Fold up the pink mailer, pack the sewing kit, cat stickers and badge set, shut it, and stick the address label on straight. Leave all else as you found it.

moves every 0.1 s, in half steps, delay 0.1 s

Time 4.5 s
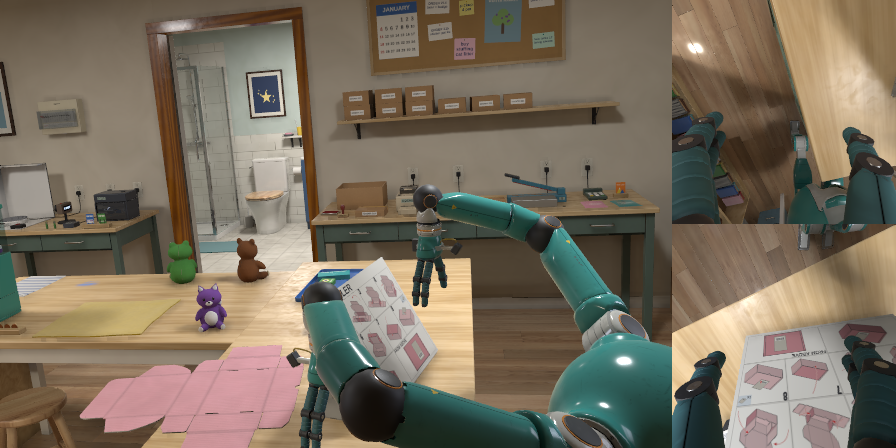C512 R549627637500600500447500415126t500425646i512574647m488574647e619596634 L485648521499600500552500586126t500575645i512426647m488426647e503603450

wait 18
Rt500501500i500499500m500499500 Lt500499500i500501500m500501500
R500496500t500509500i500491500m500491500 L500496500t500491500i500509500m500509500
R500492500t500512500i500488500m500488500 L500492500t500488500i500512500m500512500
R500492500t500511500i500489500m500489500 L500492500t500489500i500511500m500511500
Rt500508499i500490499m500490499 Lt500492500i500511500m500511500
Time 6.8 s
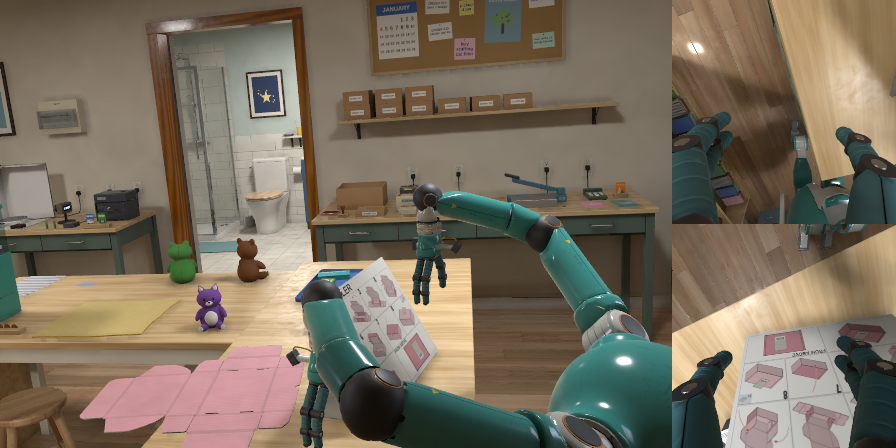C512 R550626637500600500447500415112t500435646i512564647m488564647e618595633 L485647521499600500552500586112t500565646i512436647m488436647e503603450

Rt500507500i500489500m500489500 Lt500493500i500511500m500511500
Rt500506500i500489500m500489500 Lt500494500i500511500m500511500
Rt500506500i500488500m500488500 Lt500494500i500511500m500511500
Rt500507499i500489496m500489496 Lt500494500i500511497m500511497
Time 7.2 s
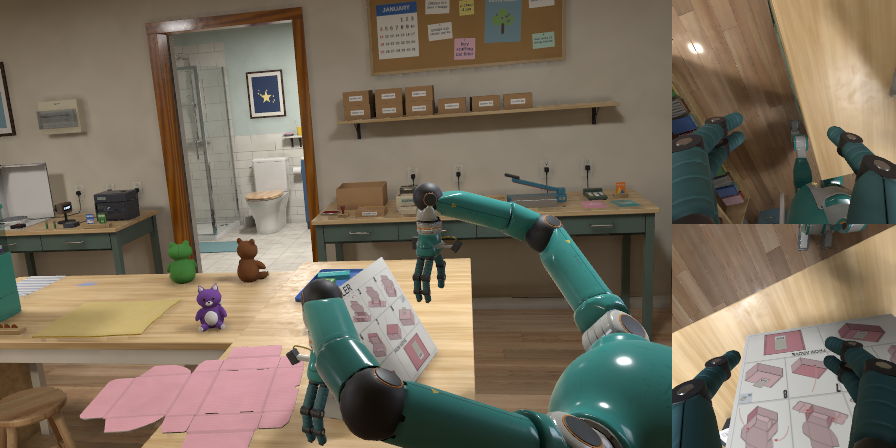C512 R550626637500600500447500415091t500443646i512551647m488551647e618595633 L485647521499600500552500586091t500557646i512449647m488449647e503603450

R500496500t500508500i500489492m500489492 L500496500t500493500i500511493m500511493
R502486499t500508500i500487485m500487485e496498505 L500486500t500492500i500512487m500512487e492504502
R501472497t500509497i500488487m500488487e495490507 L502472499t500491497i500512486m500512486e489502501
R500462500t500509494i500491492m500491492e496478505 L500462500501500502500t500491494i500510491m500510491e492490502
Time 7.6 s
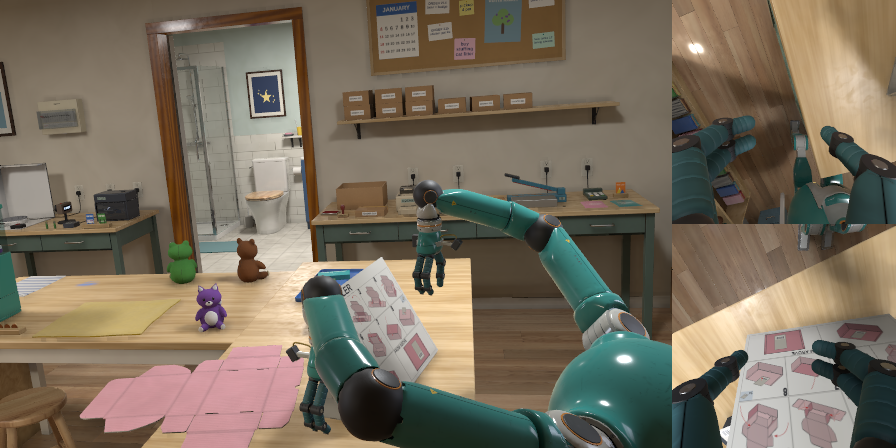C512 R550625637500600500447500415069t500451646i512537639m488537639e618595634 L485646521499600500552500586071t500550646i512462640m488462640e503603450

R500454500501500502500t500509490i500497497m500497497e496470500 L500454500t500491491i500503496m500503496e496480505
R502444499t500512486i500498499m500498499e492468498 L502444499t500490488i500503499m500503499e498476508
R502448499t500511490e494468497 L502448499t500489489e498474508
R502456499t500507498i500497499m500497499e495464496 L500456500t500493496i500502499m500502499e500470504
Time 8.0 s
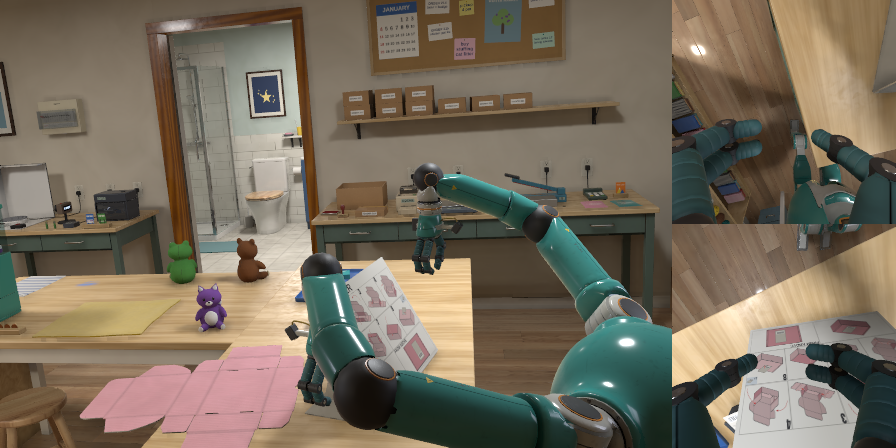C512 R550613637499600501447500415045t500467633i512529631m488529631e617589634 L485634521498600501552500586047t500535635i512471631m488471631e502600451

R500460500t500503505i500493498m500493498e498464496 L500462500t500499504i500505498m500505498e501468502
R500458500t500509501i500488496m500488496e500462496 L500458500501500502500t500495503i500508497m500508497e503466501
R502456499t500497499i500502501m500502501e502458495 L500454500t500505501i500499500m500499500e504462503
R502454499501500502500t500499495i500505502m500505502e503456494 L502454499t500499494e505460502
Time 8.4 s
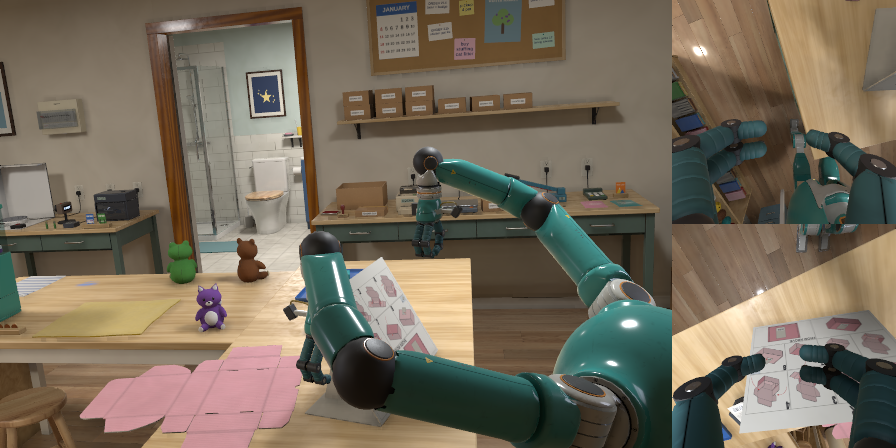C512 R550603637499600501447500415029t500474634i512521628m488521628e616581633 L485624521498600501552500586036t500530635i512477629m488477629e502593452

R502454499e502456492 L502454499t500500495e506460503
R502458499e500458491 L500458500t500497496i500498501m500498501e506462503
R500462500e501460493 L500462500e507464501
R500458500e503454489 L502458499e511458499
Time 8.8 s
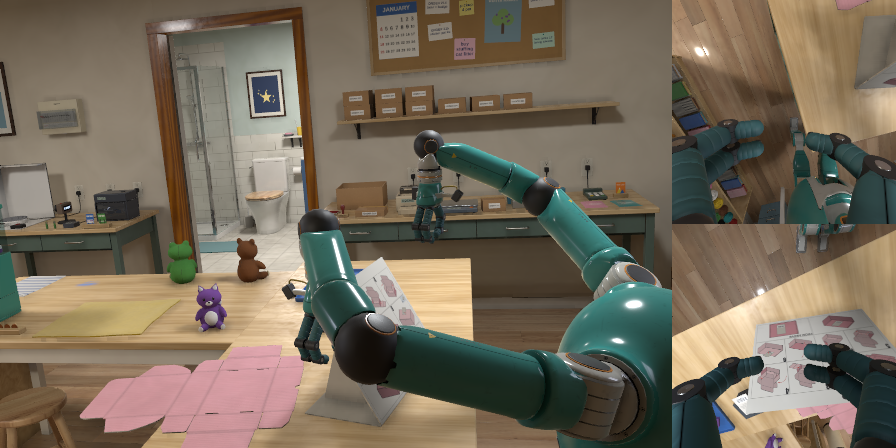C512 R551594637499600501447500415039t500471629i512527631m488527631e616572631 L485615521498600501552500586040t500530629i512472630m488472630e503584452

R501452497e503448485 L502452499501500502500e514452501
R502454499e501450481 L500454500e517454502
R500460500e501454481 L501460502e516458505
R498468501e499458478 L498468501e519462506
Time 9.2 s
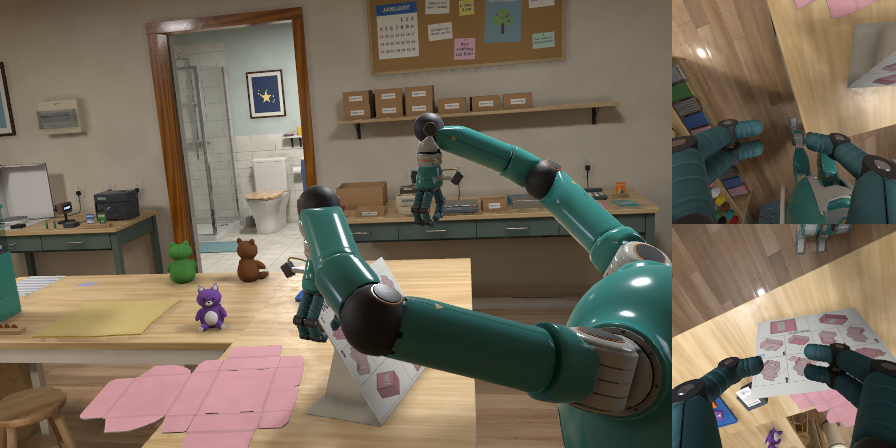C512 R551584636499600501447500415039t500471629i512527631m488527631e617561628 L486605521497600502552500586040t500529629i512472631m488472631e506574453

R496476502e497460472 L496474502499500498500e523462506
R493492504499500498500e491476475 L496490502e518478509
R491508505498500496500 L495506503498500496500e506500511
R494514506 L495514503e497512506
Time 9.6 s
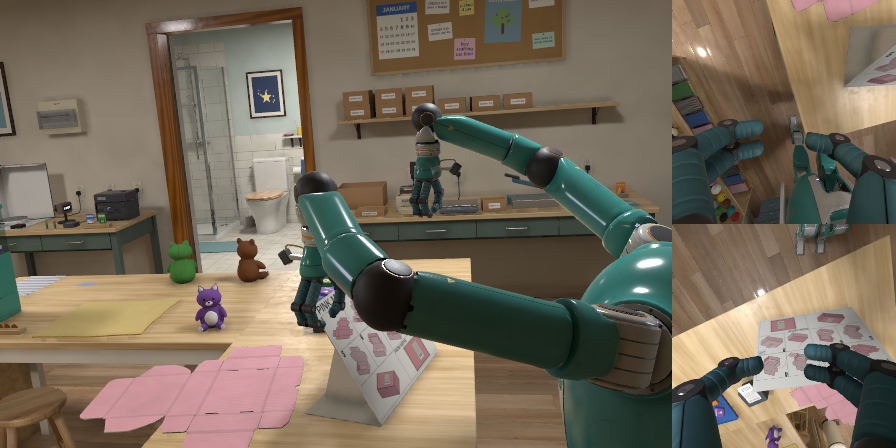C512 R550579637499600500447500415039t500471629i512527631m488527631e616553622 L485600521499600501552500586040t500529629i512472631m488472631e510567454

hold
hold
hold
hold
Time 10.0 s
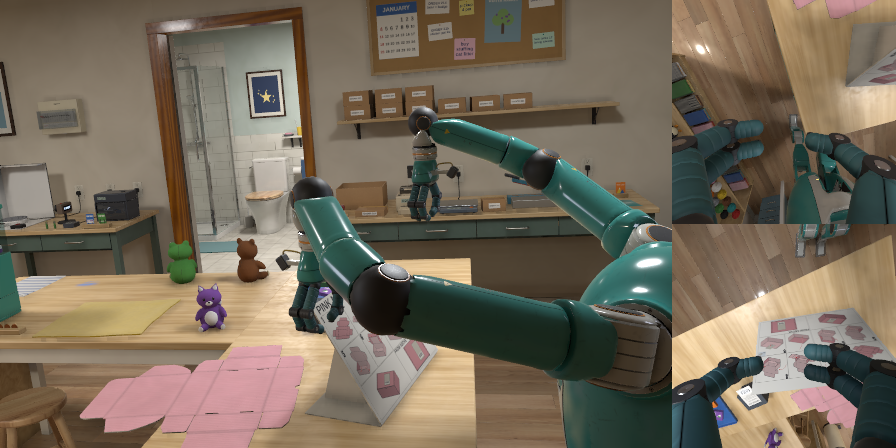C512 R549581637500600500447500415039t500471629i512527631m488527631e615554622 L484602521500600500552500586040t500529629i512472631m488472631e510569455

L500498500
hold
hold
hold
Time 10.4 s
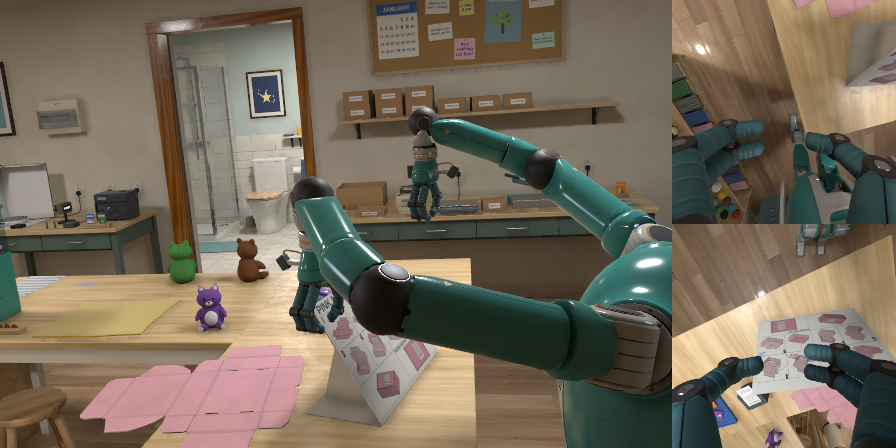C512 R549581638500600500447500415039t500471629i512527631m488527631e615554622 L484602521500600500552500586040t500529629i512472631m488472631e510569455

hold
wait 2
L504500503502500499500
L506502508504500495500
L511506512509500491500
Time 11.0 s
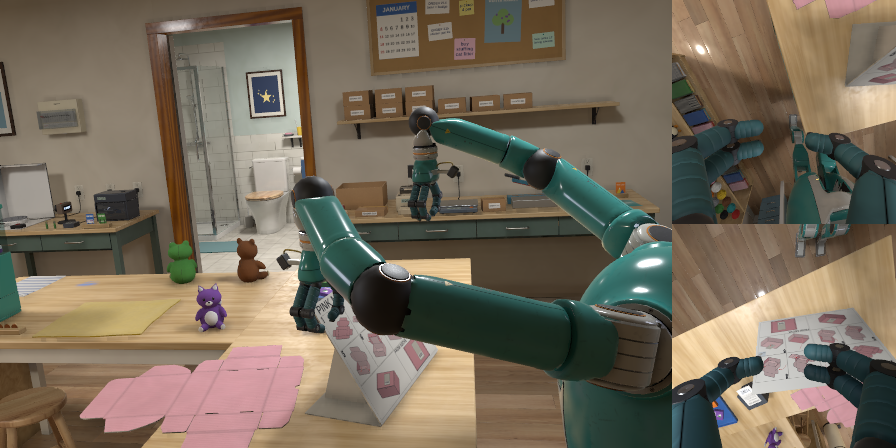C512 R549581637500600500447500415039t500471629i512527631m488527631e615554622 L485602521500600501552499586040t500529629i512472631m488472631e510569455

L516508517512500489500
L520510521513498486500e500506491
L525508525517498482500e500506491
L530506532521498480500e499510489
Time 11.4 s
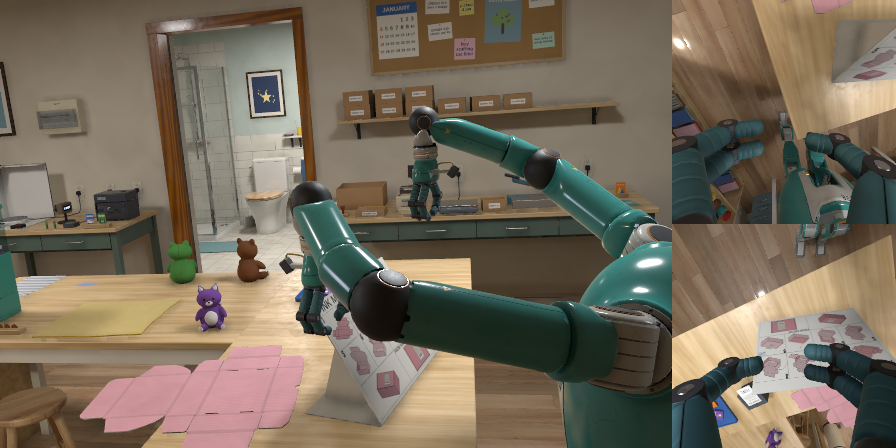C512 R549581637500600500447500415039t500471629i512527631m488527631e615554622 L488604525508599509551488585040t500529629i512472631m488472631e509570454

L534506534524496476500e496514488
L538502537526494473500e495516487
L541494539528492467500e497518486
L542486541529490464500e497518486
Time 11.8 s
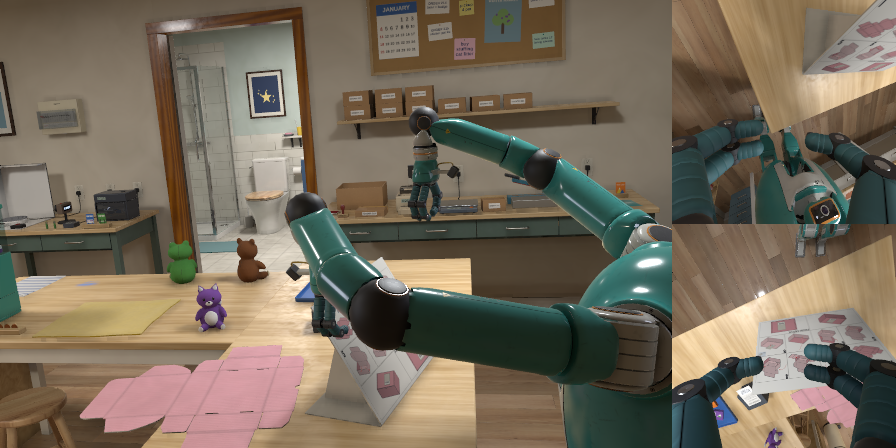C512 R549581637500600500447500415039t500471629i512527631m488527631e615554622 L496605533524593526544465583040t500529629i512472631m488472631e509573452

L540480542531486461500e498520483
L539474543533484455500e497524481
L534458543533480451500e498522479
L528454540531478447500e497526481
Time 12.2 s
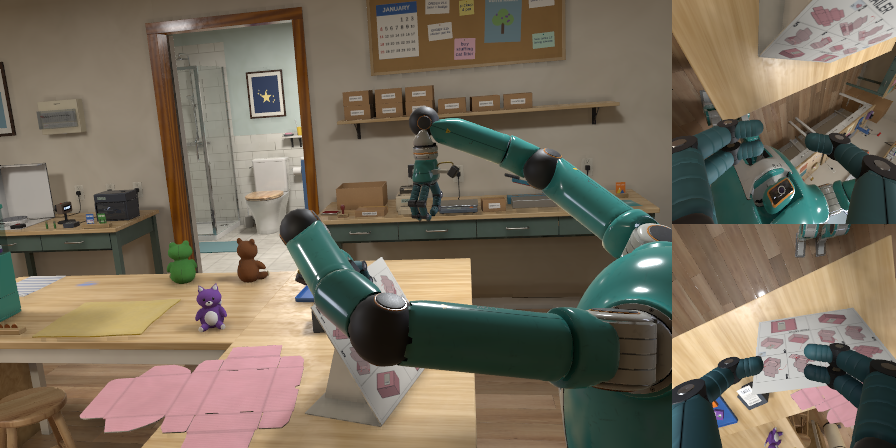C512 R550580637500600500447500415039t500471629i512527631m488527631e615554622 L505600543545574549522437574040t500529629i512472631m488472631e508577449

L517442536532474445500e499528476
L503432532532472440500e500524475
L487432527529470435500e501528477
L469430523525466432500e501528477
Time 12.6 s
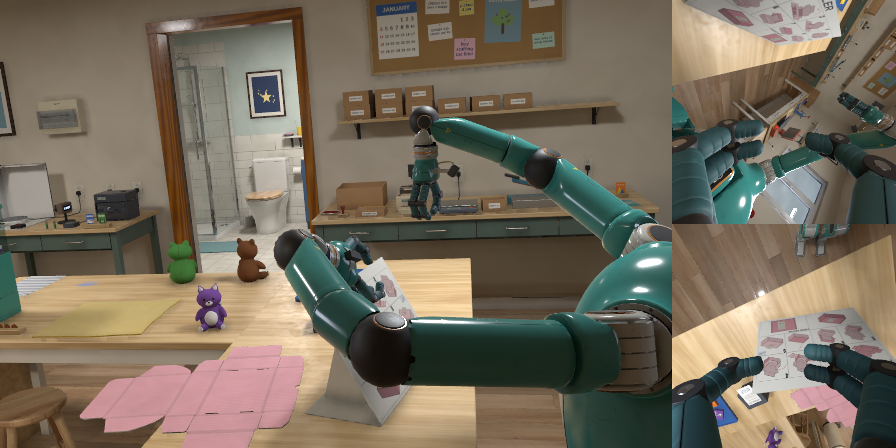C512 R550580637500600500447500415039t500471629i512527631m488527631e615554622 L509587552557538573479421557040t500529629i512472631m488472631e508582444

L449430515522464427500e504526473
L431440507520462422500e502530474
L414448500519462420500e505528470
L400466492515462417500e506528472
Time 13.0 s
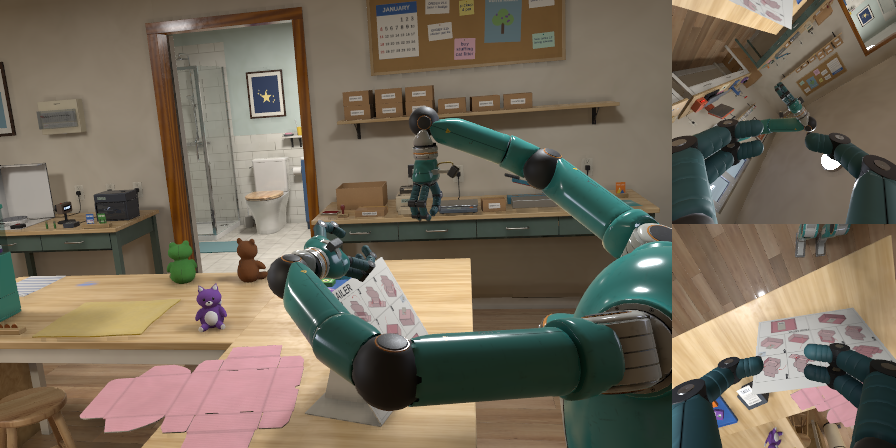C512 R550581637500600500447500415039t500471629i512527631m488527631e615554622 L499571556544495590428439532040t500529629i512472631m488472631e509588439

L386484481511460413500e506528469
L381502472508462412500e508524468
L381518463508464412500e509522470
L389522457508466412500e511516469
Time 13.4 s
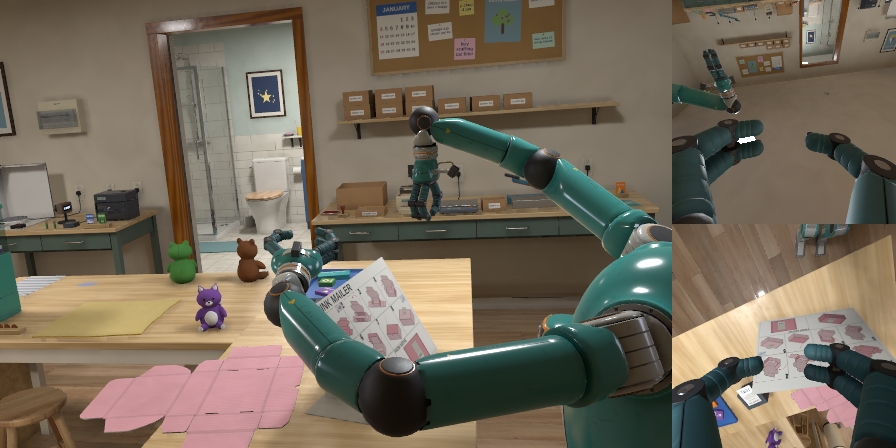C512 R550581637500600500447500415039t500471629i512527631m488527631e615554622 L474567552504471596400494503040t500529629i512472631m488472631e510593433

L401524450506470413500e513510468
L419522445505474416500e514506467
L436516443508478417500
L456518446506482418500e514494470
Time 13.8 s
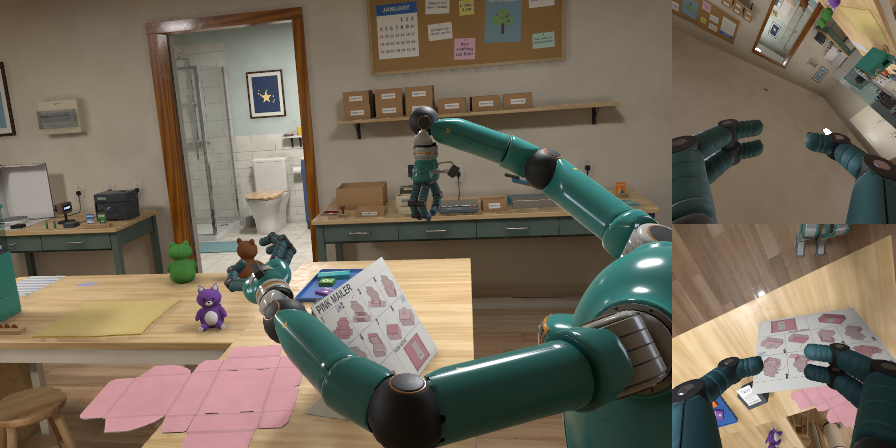C512 R550580637500600500447500415039t500471629i512527631m488527631e615554622 L452572541464477590419556483040t500529629i512472631m488472631e513595426

L468526452504486414500e513492473
L477536456503488412500e509492479
L481550460501488411500e505492488
L484560465498486411500e500494500
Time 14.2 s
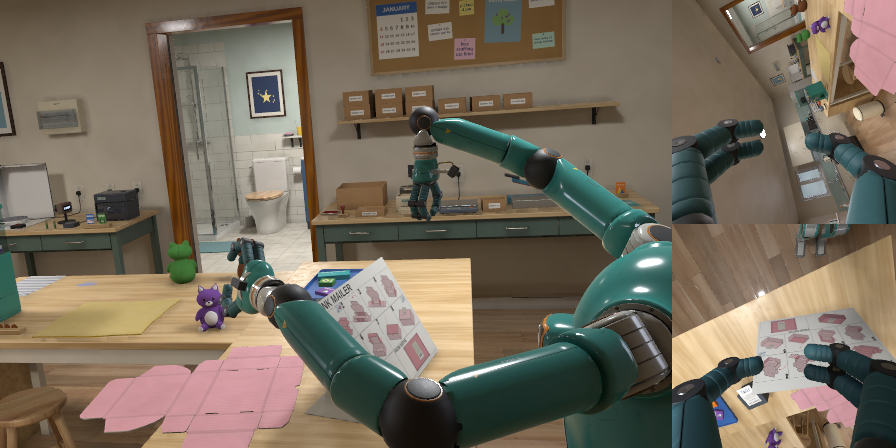C512 R550581637500600500447500415039t500471629i512527631m488527631e615554622 L444577531448498585463591480040t500529629i512472631m488472631e516594420

L490558469498486415500e496494509
L499560473497488418500e495496512
L510560477496488420500e492498515
L522550477496490425500e492498515
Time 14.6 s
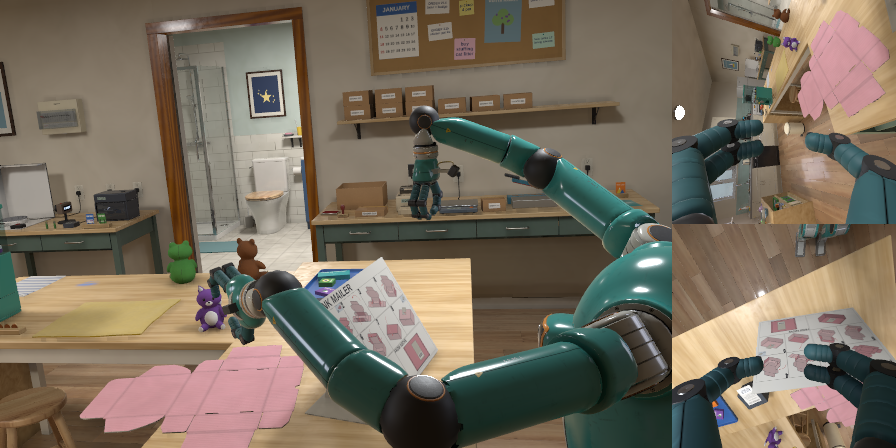C512 R550580637500600500447500415039t500471629i512527631m488527631e615554622 L442592522451536579535591480040t500529629i512472631m488472631e515593421

L531542477494492429500e493498513
L540534477493494431500e493498513
L546528480493494436500e493498513
L547514482494496442500e495496512
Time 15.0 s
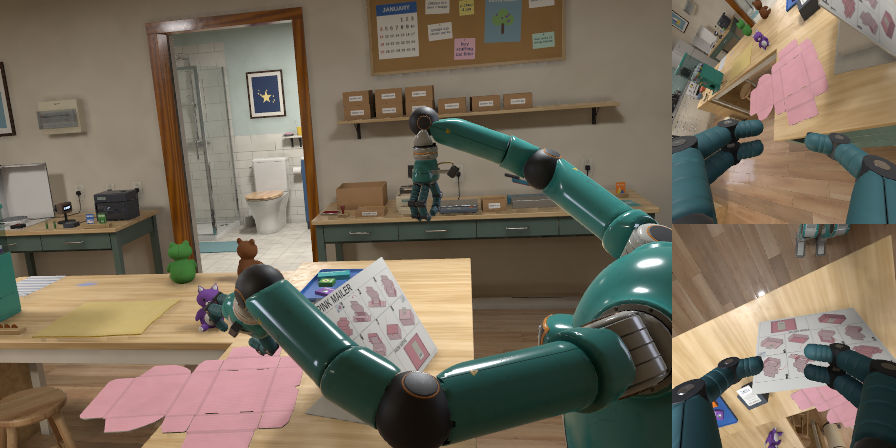C512 R550581637500600500447500415039t500471629i512527631m488527631e615554622 L448601518469558576575564481040t500529629i512472631m488472631e514593423

L549512481492500446500e494498514
L548506479492502450500e494498514
L544500481492502455500e497498511
L543498482492502459500e496498509
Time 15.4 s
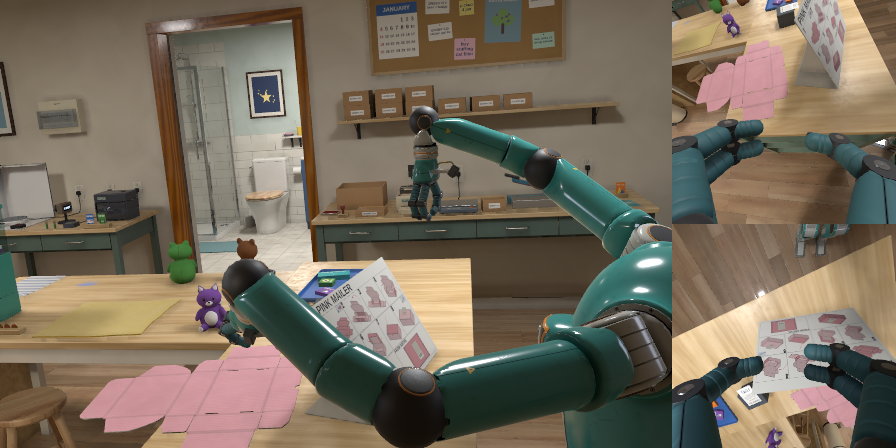C512 R550580637500600500447500415039t500471629i512527631m488527631e615554622 L460605513499570572596521481040t500529629i512472631m488472631e513592425

L540498481492504464500e496500509
L535490481493504470500e498498508
L530490484493504474500
L527494486495504478500
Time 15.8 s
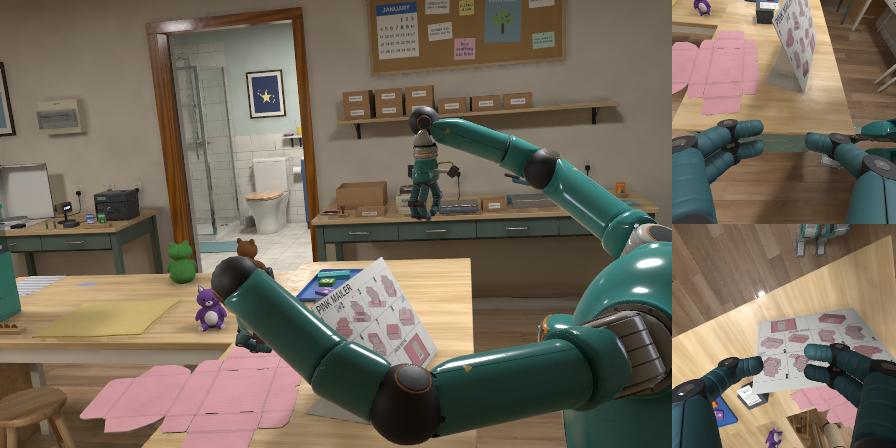C512 R550581637500600500447500415039t500471629i512527631m488527631e615554622 L468604510517571568598496479040t500529629i512472631m488472631e512592427

L521496489495504482500
L515494490497502486500
L511494494497502490500
L507498496
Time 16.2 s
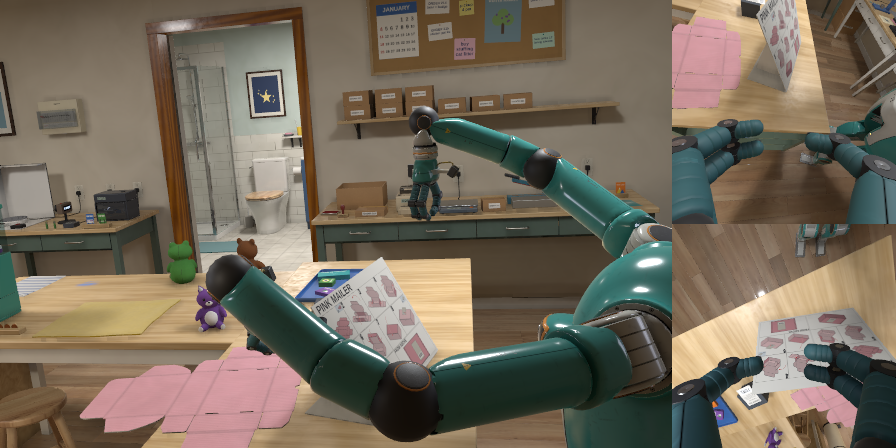C512 R549581637500600500447500415039t500471629i512527631m488527631e615554622 L474603507531569565595479477040t500529629i512472631m488472631e512591428

hold
L500500500
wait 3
R499500498
R495504496498498501500
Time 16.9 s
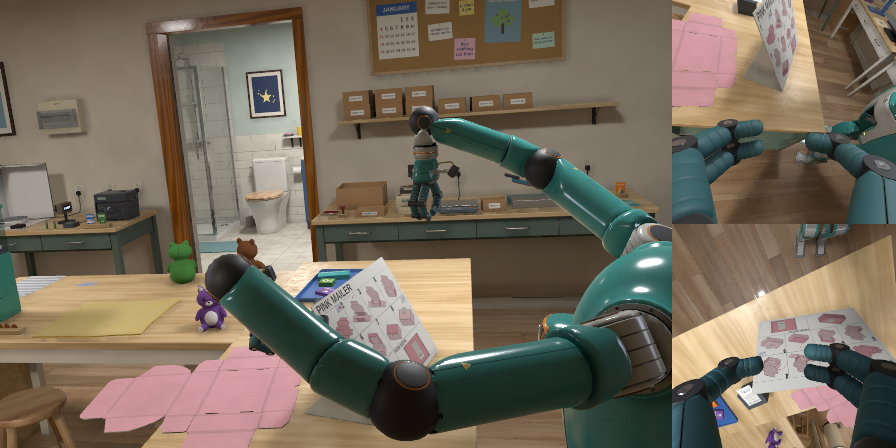C512 R550580637500600500447500415039t500471629i512527631m488527631e615554622 L475602506532569564595477477040t500529629i512472631m488472631e512591428

R491508491495494503500
R489510488491492505500
R486512482489492508500
R482514475483490511500
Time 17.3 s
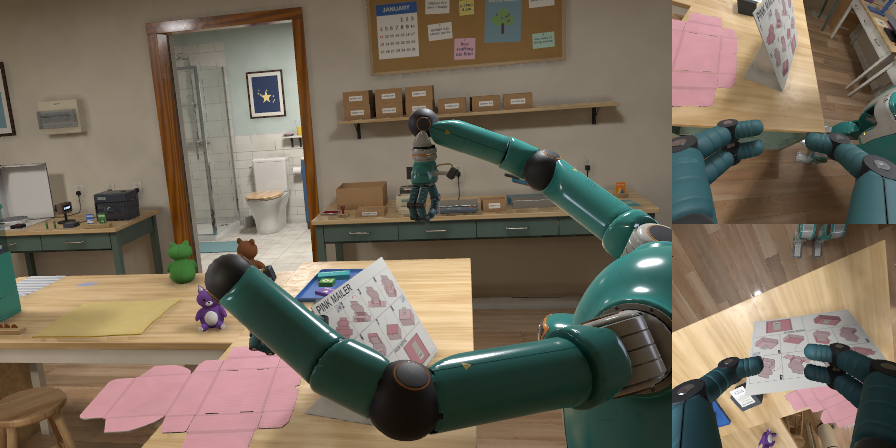C512 R548582636498600497450496413039t500471629i512527631m488527631e615555622 L475602506532569564595477477040t500529629i512472631m488472631e512591428

R480516470480488513500e507510510
R475518466479486516500e507510510
R474516459475484518500e508514511
R473512453472484519500e507516512
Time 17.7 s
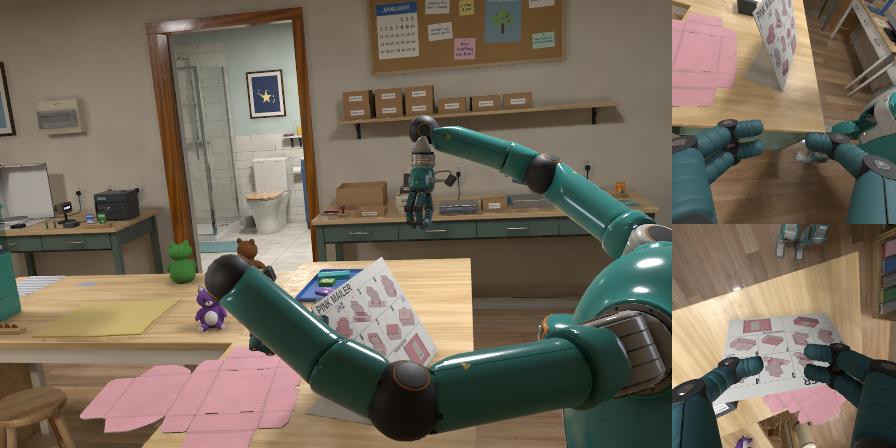C512 R543586629490598483459480411039t500471629i512527631m488527631e616558625 L475602506532569564595477477040t500529629i512472631m488472631e512591428

R473514449468486521500e508522516
R473504444465486523500e513522516
R474498442461488525500e513522516
R474494442459490526500e511524517
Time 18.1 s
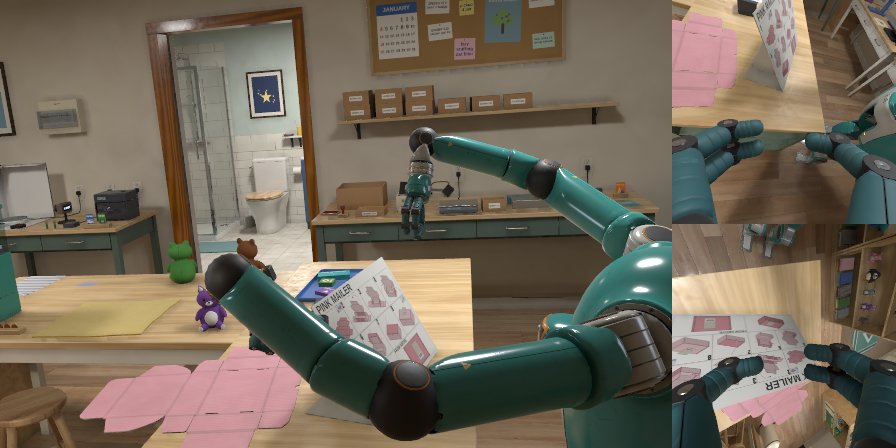C512 R537587617479589459475454415039t500471629i512527631m488527631e618561627 L475602506532569565595478477040t500529629i512472631m488472631e512591428

R475480441456492528500e517524516
R477474444451494528500e517528516
R478466450450498529500e518528517
R478456458447504528500e521528518
